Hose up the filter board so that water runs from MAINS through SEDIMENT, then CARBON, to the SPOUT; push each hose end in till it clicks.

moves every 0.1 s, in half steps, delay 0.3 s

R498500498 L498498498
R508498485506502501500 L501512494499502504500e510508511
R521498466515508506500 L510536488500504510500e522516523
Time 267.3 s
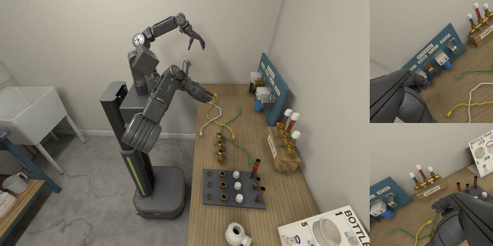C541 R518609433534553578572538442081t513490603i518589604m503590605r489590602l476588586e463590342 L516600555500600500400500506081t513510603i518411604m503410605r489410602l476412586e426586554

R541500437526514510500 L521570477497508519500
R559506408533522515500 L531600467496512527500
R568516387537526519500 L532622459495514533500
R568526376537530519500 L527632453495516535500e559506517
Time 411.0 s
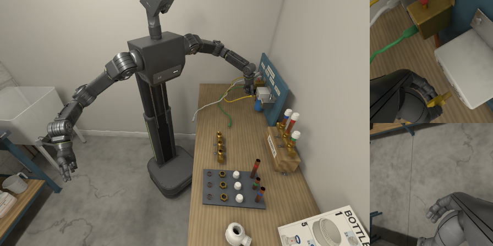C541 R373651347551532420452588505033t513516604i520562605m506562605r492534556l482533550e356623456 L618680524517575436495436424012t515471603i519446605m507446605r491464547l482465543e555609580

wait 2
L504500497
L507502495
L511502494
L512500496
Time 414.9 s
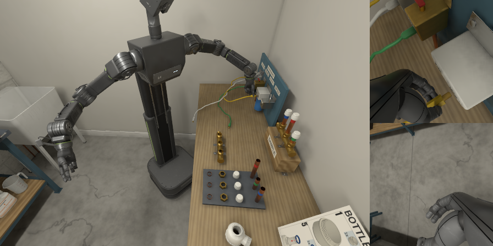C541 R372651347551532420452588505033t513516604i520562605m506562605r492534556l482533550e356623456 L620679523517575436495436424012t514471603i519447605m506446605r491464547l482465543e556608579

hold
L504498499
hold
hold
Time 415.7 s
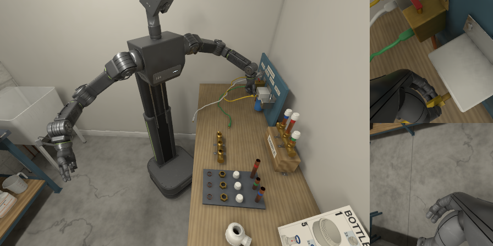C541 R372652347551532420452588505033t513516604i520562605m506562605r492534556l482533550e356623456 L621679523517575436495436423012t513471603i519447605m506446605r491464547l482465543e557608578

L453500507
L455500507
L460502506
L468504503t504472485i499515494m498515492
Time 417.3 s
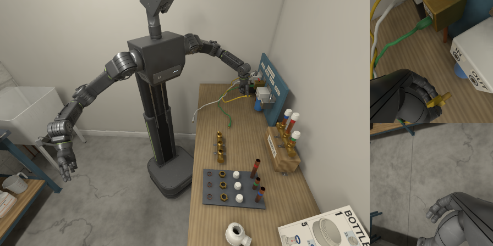C541 R373651347551532420452588505033t513516604i520562605m506562605r492534556l482533550e356623456 L610680524517575436495436424012t514471603i520447605m504446605r491464547l482465543e549611584

hold
L518500497
L536500495e530486481
L547500493e539484474
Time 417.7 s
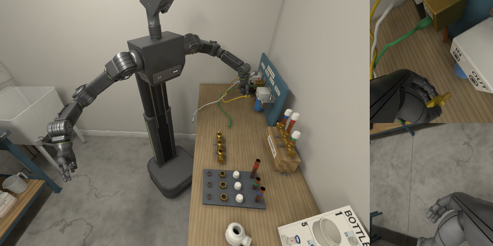C541 R373651347551532420452588505033t513516604i520562605m506562605r492534556l482533550e356623456 L610680524517575436495436424012t514471603i520447605m504446605r491464547l482465543e549611584

L547500493e537484474
L540500496e529490477
L530498498e522492483
Le513494490
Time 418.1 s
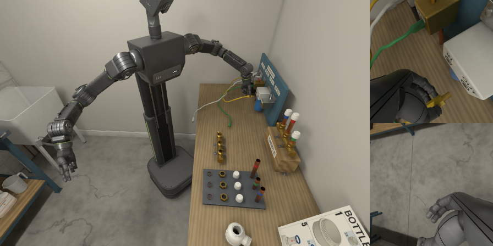C541 R373652347551532420452588505033t513516604i520562605m506562605r492534556l482533550e356623456 L616680523517575436495436424012t513471603i520447605m504446605r491464547l482465543e554609581

Lt504472486i498515494
hold
hold
hold
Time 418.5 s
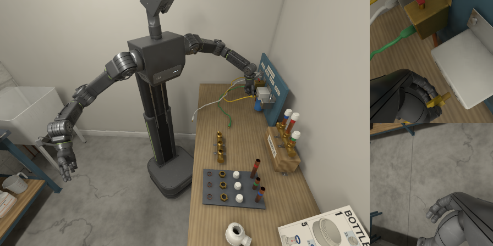C541 R373651347551532420452588505033t513516604i520562605m506562605r492534556l482533550e356623456 L620680523517575436495436424012t513471603i520447605m504446605r491464547l482465543e557608579

hold
hold
L498500498
hold
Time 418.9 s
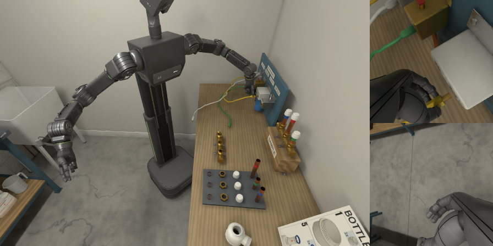C541 R373651347551532420452588505033t513516604i520562605m506562605r492534556l482533550e356623456 L620680523517575436495436424012t512471603i521447605m504446605r491464547l482465543e557608579

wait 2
L501498504
L503500508
L507500507
L511500504
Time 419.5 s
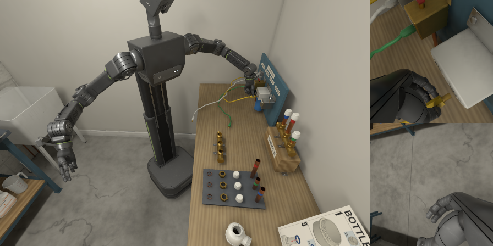C541 R373651347551532420452588505033t513516604i520562605m506562605r492534556l482533550e356623456 L620680523517575436495436424012t512471603i521447605m504446605r491464547l482465543e557608579

L512498500
L512498498t506471485
L508498499
hold
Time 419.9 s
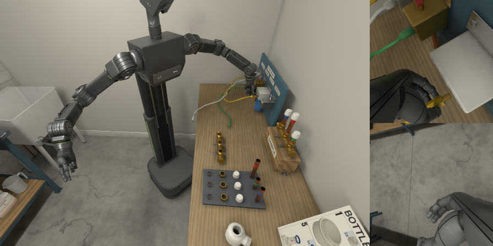C541 R373651347551532420452588505033t513516604i520562605m506562605r492534556l482533550e356623456 L621680524517575436495436424012t512471603i521447605m504446605r491464547l482465543e557608578

L502498502
hold
hold
hold
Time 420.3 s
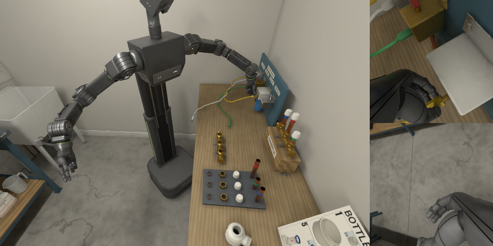C541 R373652347551532420452588505033t513516604i520562605m506562605r492534556l482533550e356623456 L622680523517575436495436424012t512471603i521447605m504446605r491464547l482465543e558608578

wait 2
L502498502
hold
Lt508471485i496515494
hold
L500500500
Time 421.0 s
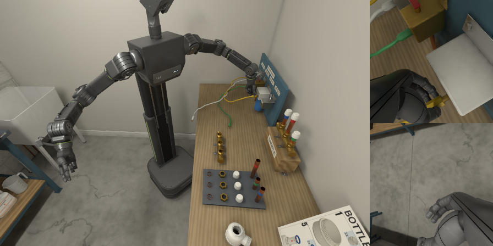C541 R372652347551532420452588505033t513516604i520562605m506562605r492534556l482533550e356623456 L622680523517575436495436424012t512471603i521447605m504446605r491464547l482465543e558608577

hold
L500500500500498502500
L504498501499496508500
L510498499500494512500
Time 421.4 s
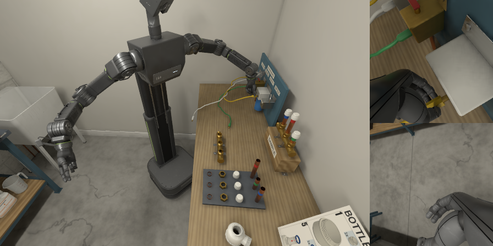C541 R372652347551532420452588505033t513516604i520562605m506562605r492534556l482533550e356623456 L622680523517575436495436424012t512471603i518447605m503446605r491464547l482465543e558607577

L514498498
L516498500
L514498500
hold
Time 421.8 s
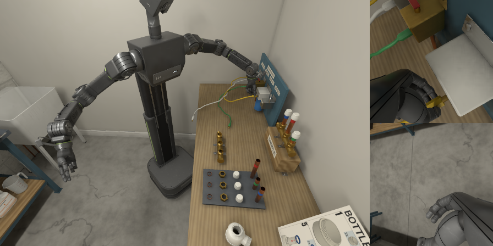C541 R372652347551532420452588505033t513516604i520562605m506562605r492534556l482533550e356623456 L623680523515576436499436423012t511471603i518447605m503446605r491464547l482465543e560607576

L508502501
L508500501
L508500501
L510500499
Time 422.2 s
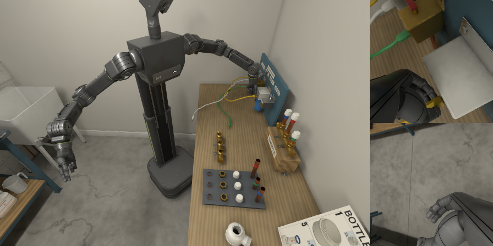C541 R372652347551532420452588505033t513516604i520562605m506562605r492534556l482533550e356623456 L624680523515576436500436423012t511471603i518447605m503446605r491464547l482465543e560608575

hold
hold
hold
hold
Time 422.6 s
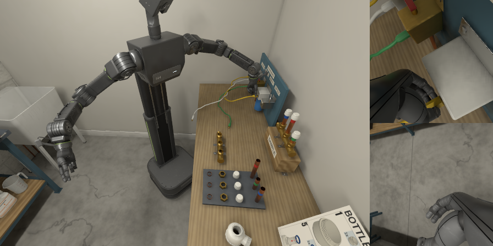C541 R372652347551532420452588505033t513516604i520562605m506562605r492534556l482533550e356623456 L624680523515576436500436423012t511471603i518447605m503446605r491464547l482465543e561608574

L502502500
L500500500
L500500500500498502500
hold
L502500500500496502500
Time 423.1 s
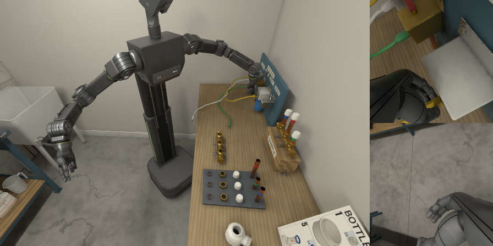C541 R372652347551532420452588505033t513516604i520562605m506562605r492534556l482533550e356623456 L624680523515576436500436423012t511471603i518447605m503446605r491464547l482465543e560608574

L502500500500496502500
hold
hold
hold
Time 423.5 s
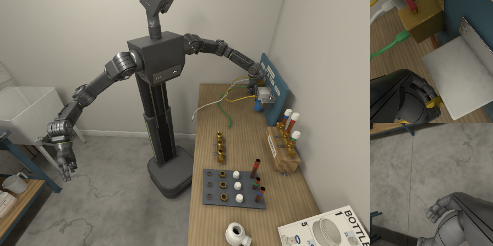C541 R372652347551532420452588505033t513516604i520562605m506562605r492534556l482533550e356623456 L624680523515576437502436423012t511471603i518447605m503446605r491464547l482465543e561608574

hold
L506500499
L510500499
hold
L512500498
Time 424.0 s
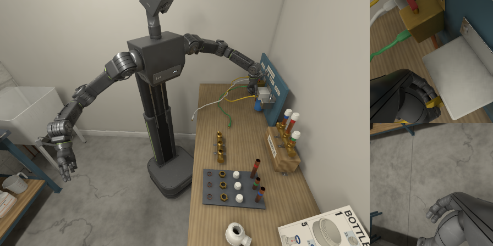C541 R372652347551532420452588505033t513516604i520562605m506562605r492534556l482533550e356623456 L624680523515576437503436423012t511471603i518447605m503446605r491464547l482465543e561608574

hold
L512500500
L514500500
hold
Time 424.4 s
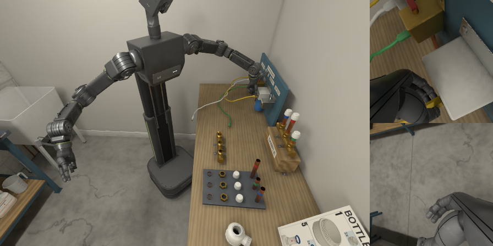C541 R372652347551532420452588505033t513516604i520562605m506562605r492534556l482533550e356623456 L625680523515576437503436423012t510471603i518447605m503446605r491464547l482465543e561608573

hold
Lt512472485m501516492
hold
hold
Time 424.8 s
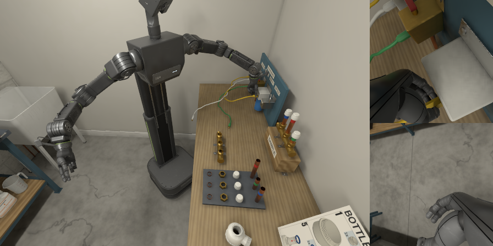C541 R372652347551532420452588505033t513516604i520562605m506562605r492534556l482533550e356623456 L625679523515576437503436423012t510471603i517447605m503446605r491464547l482465543e561608573

L506502499t513462475i499521490m502521488
Lt513461472i499522489m502522487
L504502499t513459470i497525488m502524486
L504500499t510466480i496519492m502519491
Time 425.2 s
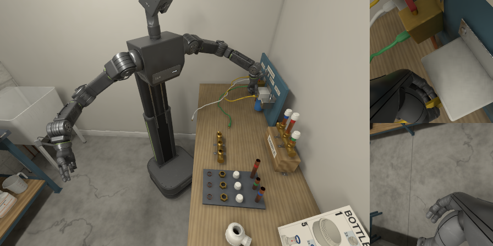C541 R372652347551532420452588505033t513516604i520562605m506562605r492534556l482533550e356623456 L625679523515576437503436423011t510471603i519447605m502446604r491464547l482465543e561608573

Lt503487496i499507498m500507498
Lt500501500i499499500m499500500
L504500497t500501500i497498500m500499500
Lt501501500i499497500m500498500
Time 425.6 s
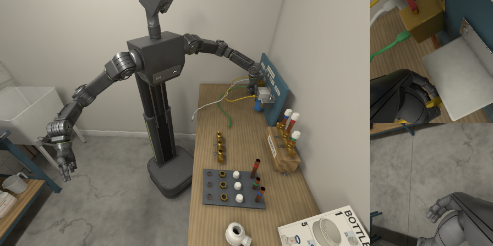C541 R372652347551532420452588505033t513516604i520562605m506562605r492534556l482533550e356623456 L625680523515576437503436423011t511471603i524449604m502446605r491464547l482465543e561608574

Lt501502500i500498500m500499499
Li500498500m500499499
L498500498
L495502497
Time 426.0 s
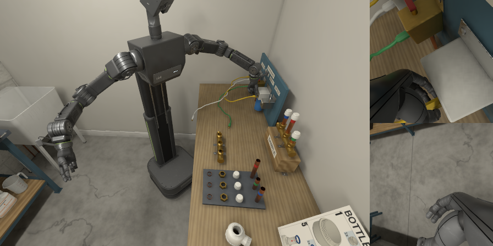C541 R373651347551532420452588505033t513516604i520562605m506562605r492534556l482533550e356623456 L625680523515576437503436423017t510473603i521445605m502443605r491464547l482465543e561608574

L491506495
L486510490500502498500t502503501i499500501m504498501r500502508l500502507
L484514486t503495500i499502500m503501500
L482516487499502496500t503485496i498507498m502506498r500501504l500501504
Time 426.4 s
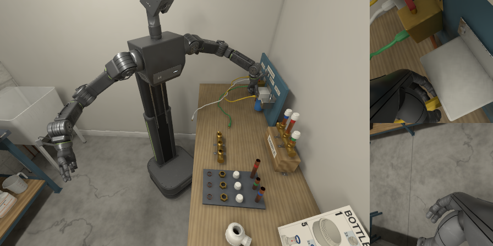C541 R373651347551532420452588505033t513516604i520562605m506562605r492534556l482533550e356623456 L625680522515576437503436423019t510475603i521444605m502442604r491464547l482465543e561608574

L486510490t501502500i499500500m501503500r500500502l501500501
L491506495t500507501i500498501l501500501
hold
Lt500501501i500501500m500501500r500500501
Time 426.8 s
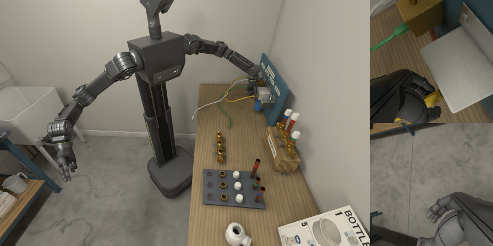C541 R373652347551532420452588505033t513516604i520562605m506562605r492534556l482533550e356623456 L622682520516576437501436423008t513467602i519448604m505445604r492466554l482467548e560610574

Lt500497501i500505500m500504501
Lt500496500m500504500
Lt500495500i500505500m500505500
Lt500495500i500505500m500505500
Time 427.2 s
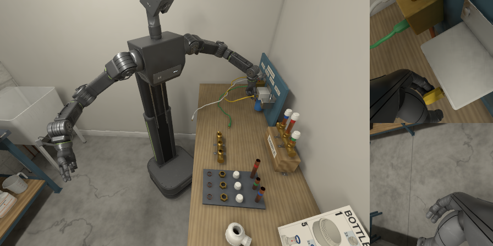C541 R373651347551532420452588505033t513516604i520562605m506562605r492534556l482533550e356623456 L622683520516576437501436423016t513475604i520446605m505445605r492466555l482467550e560610574

Li500501500m500505500
Lt500496500m500505500
Lt500495500m500505500
Lt500495500m500505500
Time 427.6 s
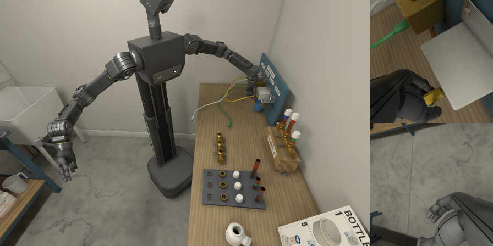C541 R373651347551532420452588505033t513516604i520562605m506562605r492534556l482533550e356623456 L622683520516576437501436423006t513469605i520450606m505451605r492466555l482467550e560610574

Lt500496499i500503499m500502499
Lt502483491i498511496m499507495r500500499l500499499
Lt505468479i497519491m498515489r500500497l500500498
Lt507461467i495524487m498520485
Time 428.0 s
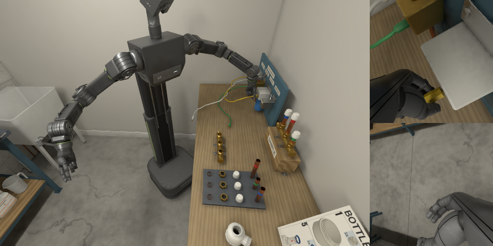C541 R373652347551532420452588505033t513516604i520562605m506562605r492534556l482533550e356623456 L622683520516576437501436423000t513465605i520449606m505456605r492466555l482467550e560610574

Lt506465471i496523488m498517488l501500498
Lm499513491r500500498l501499498
Lt506468473i495521489r500500498
Lr500500498l500500498
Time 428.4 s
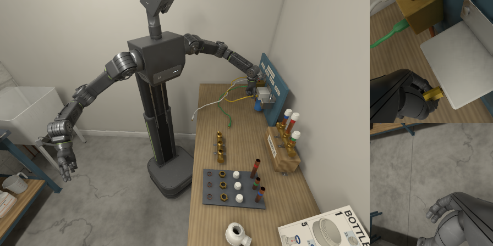C541 R373652347551532420452588505033t513516604i520562605m506562605r492534556l482533550e356623456 L622683520516576437501436423000t514457600i520453604m504464599r492466553l482467548e560610574

L502498502r500500498l500500498
L504498501500498502500r500500498
L510498500500496502500
L516498498r500500498l500499498
L520498497
L526498496
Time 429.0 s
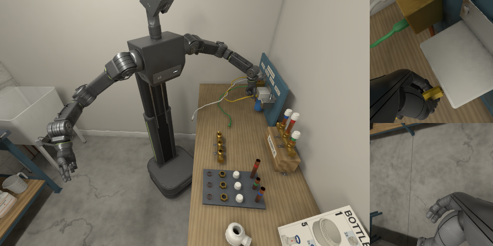C541 R372652347551532420452588505033t513516604i520562605m506562605r492534556l482533550e356623456 L622683519515576437501436423000t514457600i520453604m504465599r492465552l482466545e560610573

L530498498
L532498497
L532498497
hold
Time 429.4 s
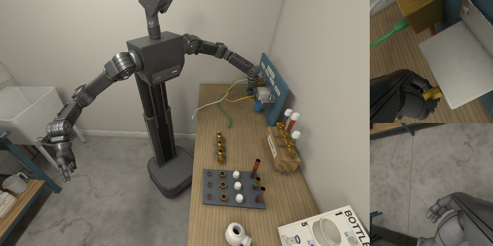C541 R371652347551532420452588505033t513516604i520562605m506562605r492534556l482533550e356623456 L623683519516576437503436423000t513457600i520453604m504465599r492465551l482466543e561612572

Lr500500498l500499500
hold
hold
hold
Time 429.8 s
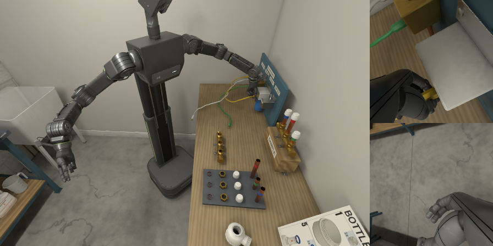C541 R371652347551532420452588505033t513516604i520562605m506562605r492534556l482533550e356623456 L624683519516576437504436423000t513456600i520453604m504465599r492465551l482466543e561613570

L516498502r500500498
L508498501t505475481i496516492m500506496r500500499
L500498502t502497497i499502498m501491503r500501502l501502502
L494498503t500521504i500489501m501477506l501502505
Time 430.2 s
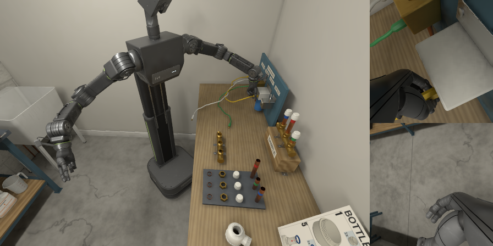C541 R371652347551532420452588505033t513516604i520562605m506562605r492534556l482533550e356623456 L624683519516576437504436423000t513456600i520454604m504465599r492464551l482465543e561613570

L495496505t499527505i500485502r500501502l500501503
Lt498526504i500484501m501477505r499500502l500501502
Lt499513502i500493501m500490502r499501503l500500501
Lt500504500
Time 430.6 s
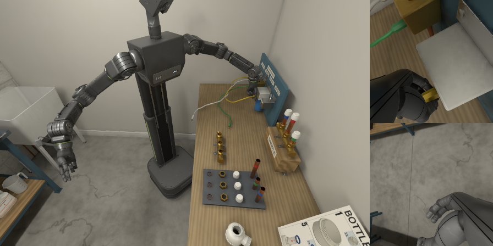C541 R373651347551532420452588505033t513516604i520562605m506562605r492534556l482533550e356623456 L624683519516576437503436423012t514471603i520445605m505447604r492465552l482467547e561611572

Lr500501503l500500501
Lm500501500r500501503l500500501
Lr501501503l500500501
Ll500500501
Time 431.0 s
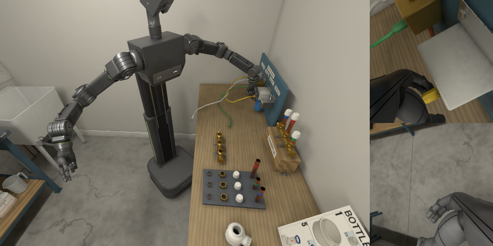C541 R373652347551532420452588505033t513516604i520562605m506562605r492534556l482533550e356623456 L623683519516576437503436423033t513483604i520438606m505437606r491466556l482467548e561611573

L499496504l500500501
L500488510r500501500
L499474522r500500499
L497458533r500500498
L490438540r500499498
L482420539
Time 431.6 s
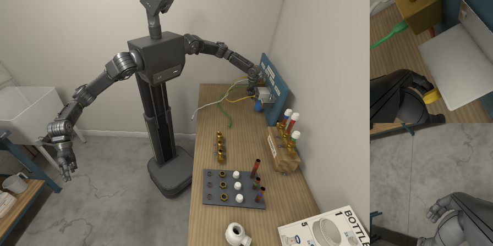C541 R373652347551532420452588505033t513516604i520562605m506562605r492534556l482533550e356623456 L623682520516576437503436423033t513483604i520438606m505438606r492467558l482467549e560609574

L471418521499508494500e458490547
L460432490495524482500e456504541
L453446458494540473500
L449452443493548465500
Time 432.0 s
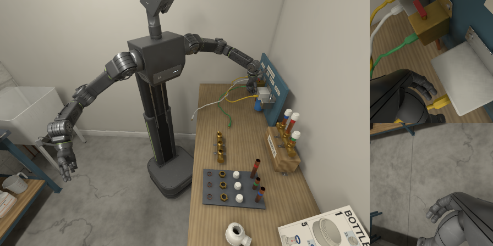C541 R373651347551532420452588505033t513516604i520562605m506562605r492534556l482533550e356623456 L621672526516576437503436423033t513483604i520438606m505438606r492466556l482467550e556605580

L453454442492544463500
L461458455495536466500
L473468470496524476500
hold
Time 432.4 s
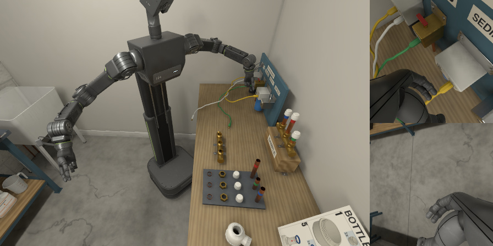C541 R372651347551532420452588505033t513516604i520562605m506562605r492534556l482533550e356623456 L614663520514572432478435427033t513483604i520438606m505438606r492466556l482467550e549607586

hold
hold
L500500500
hold
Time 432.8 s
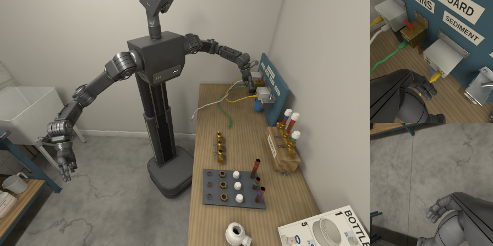C541 R372652347551532420452588505033t513516604i520562605m506562605r492534556l482533550e356623456 L610658515513569429460438432033t513483604i520438606m505438606r492466556l482467550e546609587

B500499501
B502491508
B507477522
B512463536
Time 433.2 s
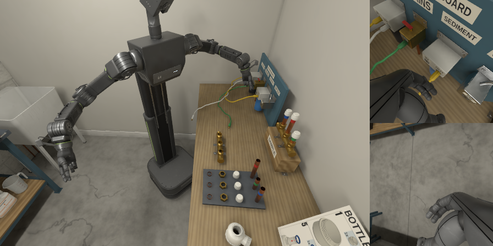C541 R373652347551532420452588505033t513516604i520562605m506562605r492534556l482533550e356623455 L610658515513569429460438433033t513483604i520438606m505438606r492466556l482467550e546609587

B516454545
B516452547
B515457542
B510469530
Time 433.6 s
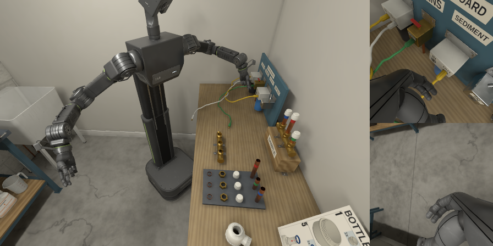C541 R379650334556532424452588501033t513516604i520562605m506562605r492534556l482533550e354623436 L604658518518569430465438430033t513483604i520438606m505438606r492466556l482467550e531609584

L508506511498500500500 B505486514
hold
hold
hold
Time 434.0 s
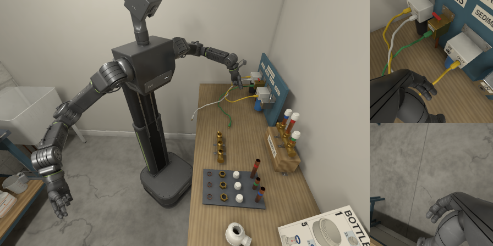C541 R387653310564533431452588497033t513516604i520562605m506562605r492534556l482533550e353623415 L591657516526569433472439426033t513483604i520438606m505438606r492466556l482467550e516609579

hold
hold
L497496492
hold
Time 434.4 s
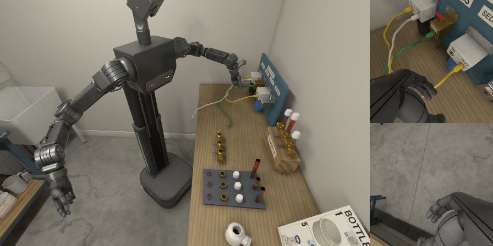C541 R389651313564532430452588496033t513516604i520562605m506562605r492534556l482533550e353623416 L593658520526568432472437427033t513483604i520438606m505438606r492466556l482467550e517609579

hold
hold
hold
hold
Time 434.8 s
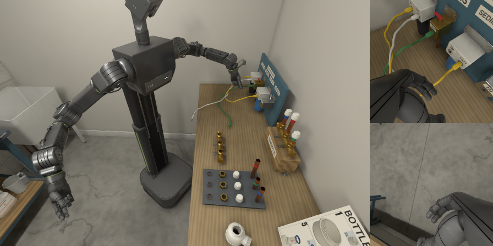C541 R388652311564532430452588496033t513516604i520562605m506562605r492534556l482533550e353623416 L592657518526569432472438427033t513483604i520438606m505438606r492466556l482467550e517609579

hold
L481510497508508497500
L461522498515518494500
L433538496525532492500
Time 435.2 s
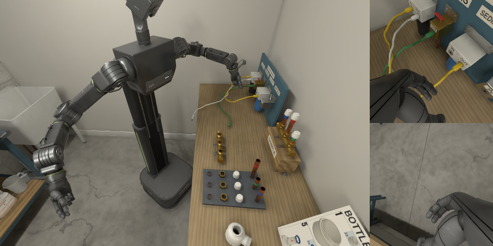C541 R389651312564532430452588496033t513516604i520562605m506562605r492534556l482533550e353623416 L593658519526569432472438427033t513483604i520438606m505438606r492466556l482467550e517609579

L411548497533542489500e454508515
L396554495538548486500e444516515
L390556494540550486500e443516513
L390556492540552486500e439522509
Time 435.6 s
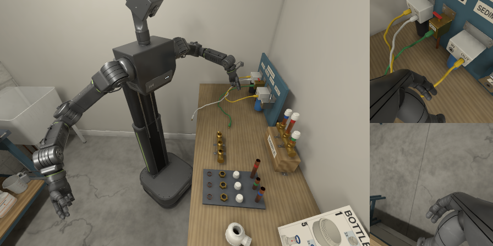C541 R389651312564532430452588496033t513516604i520562605m506562605r492534556l482533550e353623416 L586662518521574436462446425033t513483604i520438606m505438606r492466556l482467550e512609581

L390556494540552486500e443514509
L390556494540552486500e438520505
L388556497540550486500e438518503
L390554496540550486500e431526498
